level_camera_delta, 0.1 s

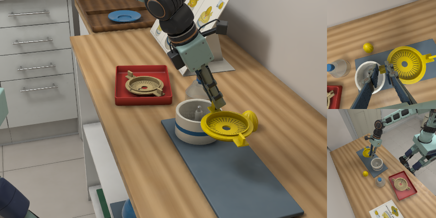R 134 518 930, 44 89 14, 31 -1 -95, 21. Camera 1526, 1 51 86, 100 -2 0

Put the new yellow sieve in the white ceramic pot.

R481484545500500500479
